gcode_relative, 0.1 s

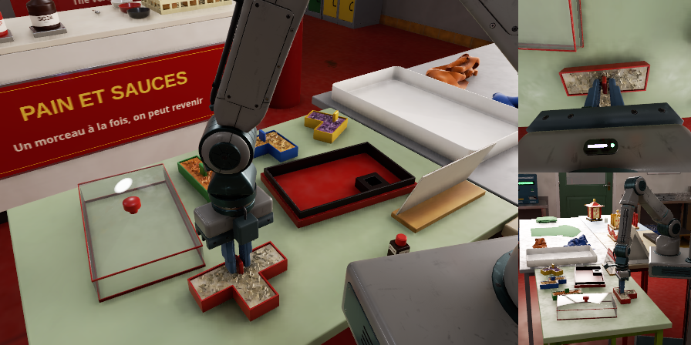R 313 337 48, -1 0 -100, 36 -93 0, 15. Base. Camera -152 379 536, 82 -14 -56, -19 -98 -2

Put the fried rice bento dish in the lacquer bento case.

G91 G1 X0.0 Y0.0 Z0.0 A0.0 B0.0 C0.0 S0.0
